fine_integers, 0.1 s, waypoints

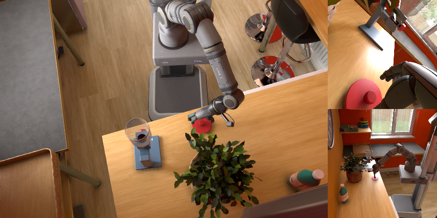R 487 114 54, 0 0 -100, 0 -100 0, 74, tips 13 -6 104, 18 77 106, 3 85 105. Camera 894 36 1124, -40 -7 -91, 0 100 -8
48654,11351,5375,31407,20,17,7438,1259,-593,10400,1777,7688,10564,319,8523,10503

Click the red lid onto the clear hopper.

48710,11350,2952,31409,14,21,6169,1253,-221,10432,1777,6758,10568,319,7375,10544
